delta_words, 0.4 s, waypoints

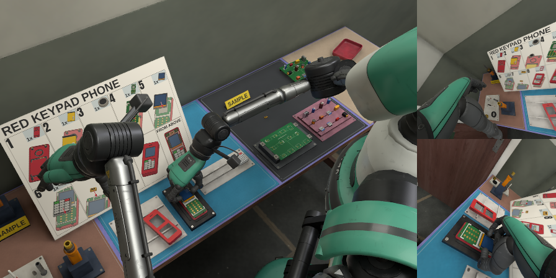R -45 937 599, 0 100 -6, -81 -3 -58, 17, tips 17 25 106, 17 69 108, 6 45 64, -10 42 58, -21 41 53. L -209 607 407, 0 100 1, 91 0 -41, 96, tips 15 12 123, 21 -106 124, 4 -106 125, -13 -107 122, -28 -104 102. Base. Camera 956, 1 76 65, 100 -2 0

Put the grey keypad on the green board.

R right 31 up 19 away 25 tipaway 1 open 6t500497500i500505500m500500506r500499504l500500503 L right 0 B500500500
